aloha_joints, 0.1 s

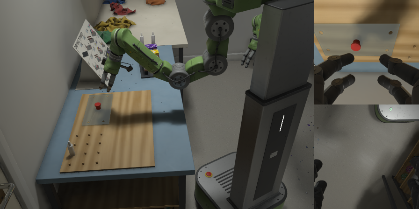R joints 24 -33 51 100 105 164 -9, 338 -310 22, 0 0 -100, 0 100 0, 126, tips 18 -74 147, 18 74 147, -18 74 147, -18 -74 147. L joints 60 1 52 83 122 144 35, 326 636 172, 19 36 -91, -89 45 -1, 37, tips 18 26 147, 18 -27 147, -18 -26 146, -18 26 146. Torso joints 685. Base. Camera -830 936 887, 73 -35 -58, -47 -88 -5
[1.054, 0.016, 0.905, 1.440, 2.130, 2.518, 0.612, 0.29, 0.018, 0.026, 0.147, 0.018, -0.027, 0.147, -0.018, -0.026, 0.146, -0.018, 0.026, 0.146, 0.417, -0.577, 0.892, 1.746, 1.839, 2.870, -0.150, 1.00, 0.018, -0.074, 0.147, 0.018, 0.074, 0.147, -0.018, 0.074, 0.147, -0.018, -0.074, 0.147, 0.685, 0.000, 0.000, 0.000]

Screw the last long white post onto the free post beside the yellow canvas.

[1.165, 0.138, 0.777, 1.391, 2.185, 2.409, 0.733, 0.29, 0.018, 0.026, 0.147, 0.018, -0.026, 0.147, -0.018, -0.026, 0.146, -0.018, 0.026, 0.146, 0.416, -0.577, 0.892, 1.746, 1.838, 2.870, -0.149, 1.00, 0.018, -0.074, 0.147, 0.018, 0.074, 0.147, -0.018, 0.074, 0.147, -0.018, -0.074, 0.147, 0.685, 0.000, 0.000, 0.000]
